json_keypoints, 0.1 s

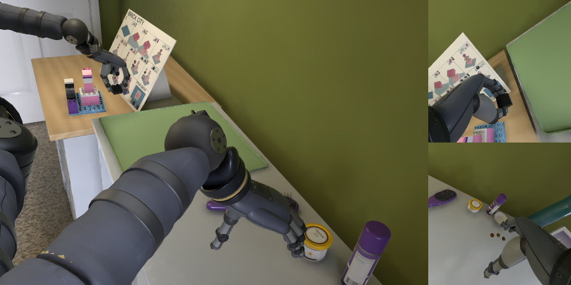R 370 -449 1051, 0 0 -100, 88 -48 0, 96, tips 15 -12 123, 21 106 124, 4 106 125, -13 107 122, -28 104 102. L 506 364 935, 1 0 -100, -100 1 -1, 25, tips 15 -27 124, 24 -67 125, 7 -67 125, -10 -43 56, -22 -42 51. Base. Camera 54 -700 1492, 54 63 -56, 80 -60 9
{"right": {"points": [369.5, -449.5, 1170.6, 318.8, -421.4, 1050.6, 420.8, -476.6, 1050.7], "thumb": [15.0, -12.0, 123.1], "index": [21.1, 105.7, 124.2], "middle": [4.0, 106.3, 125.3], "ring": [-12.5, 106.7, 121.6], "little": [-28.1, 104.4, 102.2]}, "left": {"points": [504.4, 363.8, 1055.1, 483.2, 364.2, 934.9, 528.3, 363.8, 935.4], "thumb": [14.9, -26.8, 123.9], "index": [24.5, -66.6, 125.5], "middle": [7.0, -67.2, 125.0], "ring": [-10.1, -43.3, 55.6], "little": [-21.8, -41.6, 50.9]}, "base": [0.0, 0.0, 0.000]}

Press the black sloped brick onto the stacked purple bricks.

{"right": {"points": [369.5, -449.7, 1170.4, 318.9, -421.7, 1050.4, 420.9, -476.9, 1050.5]}, "left": {"points": [469.1, 404.4, 1049.7, 454.5, 405.4, 929.6, 484.6, 402.5, 929.7], "thumb": [19.9, -66.0, 105.5], "index": [20.7, -45.5, 118.2], "middle": [5.3, -48.5, 116.4], "ring": [-10.4, -42.8, 55.7], "little": [-21.4, -41.6, 50.9]}}
